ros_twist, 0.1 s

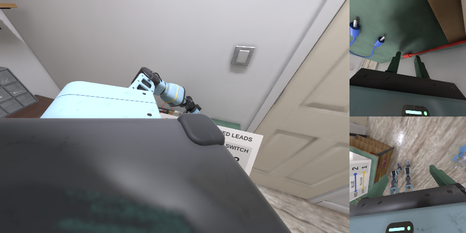R 390 -186 361, 0 0 -100, 0 -100 0, 110. L 476 637 24, 65 -3 -76, 3 100 -1, 37. Base. Head 72 42. Camera 86 80 609, 23 71 -67, 95 -31 0

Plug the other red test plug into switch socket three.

right_twist: {linear: {x: 0.000, y: 0.000, z: 0.000}, angular: {x: 0.00, y: 0.00, z: 0.00}}
right_gripper: {position: 0.110}
left_twist: {linear: {x: 0.003, y: -0.007, z: -0.023}, angular: {x: 0.00, y: 0.00, z: 0.00}}
left_gripper: {position: 0.037}
cmd_vel: {linear: {x: 0.000, y: 0.000}, angular: {z: 0.00}}
head: {pan: 0.00, tilt: 0.00}
